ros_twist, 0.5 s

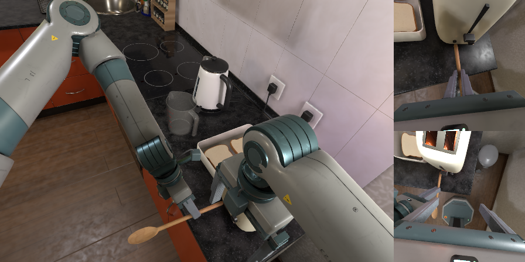R 520 48 1101, 0 0 -100, 0 -100 0, 128. L 520 177 909, 32 -35 -88, -7 -94 34, 10. Camera 323 -48 1570, 40 56 -72, 86 -49 10

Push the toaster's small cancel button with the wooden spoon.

right_twist: {linear: {x: -0.001, y: 0.001, z: 0.000}, angular: {x: 0.00, y: 0.00, z: 0.00}}
right_gripper: {position: 0.128}
left_twist: {linear: {x: 0.017, y: 0.000, z: 0.002}, angular: {x: 0.00, y: 0.00, z: 0.00}}
left_gripper: {position: 0.001}
